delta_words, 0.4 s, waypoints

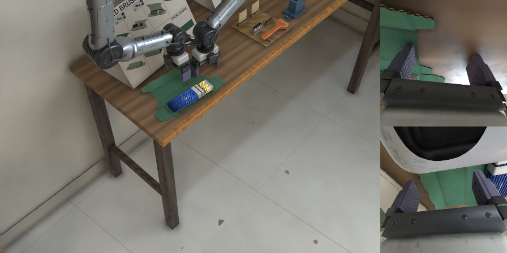R -91 1329 1351, 3 100 -3, 62 -4 -78, 94. L 18 1365 1405, -1 100 -1, 80 1 60, 93. Base. Camera 1378, -2 78 63, 100 3 0

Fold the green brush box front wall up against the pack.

R left 6 down 9 away 5 tipaway 0 L right 1 down 11 away 1 tipaway 2 cw 1 tipright 2 open 1 B500500500
